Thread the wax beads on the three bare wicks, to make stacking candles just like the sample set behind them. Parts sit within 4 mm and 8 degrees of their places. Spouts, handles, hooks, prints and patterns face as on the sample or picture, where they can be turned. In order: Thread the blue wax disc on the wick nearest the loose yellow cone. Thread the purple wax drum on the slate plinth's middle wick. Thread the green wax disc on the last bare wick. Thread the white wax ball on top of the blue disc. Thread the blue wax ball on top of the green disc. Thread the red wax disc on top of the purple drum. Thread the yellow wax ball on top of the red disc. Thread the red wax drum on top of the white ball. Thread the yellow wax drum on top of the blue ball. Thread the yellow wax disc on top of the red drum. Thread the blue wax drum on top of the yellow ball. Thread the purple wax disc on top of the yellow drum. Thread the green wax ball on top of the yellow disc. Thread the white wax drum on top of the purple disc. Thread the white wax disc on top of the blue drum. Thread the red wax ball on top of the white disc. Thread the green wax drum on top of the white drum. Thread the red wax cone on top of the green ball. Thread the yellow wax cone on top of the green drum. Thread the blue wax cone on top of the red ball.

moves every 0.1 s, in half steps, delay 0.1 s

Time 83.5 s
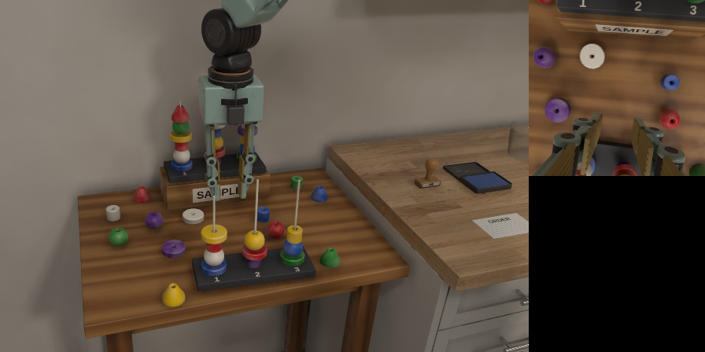C528 R492646507500600499597500525044e556480451

R567548581
R563562570
R554572561
R542568545
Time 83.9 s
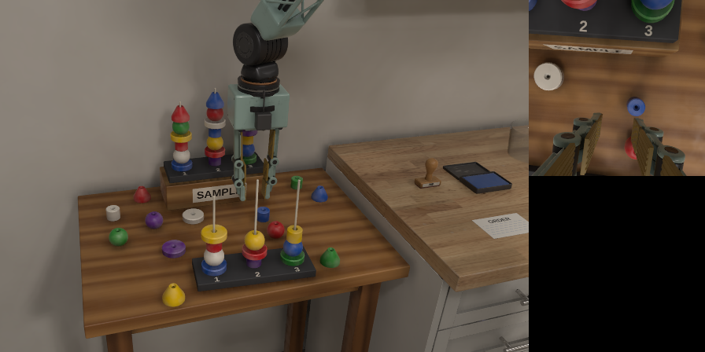C528 R505658522500600498597501525044e561489464

R528558530
R512532514
R503512502
R500500497
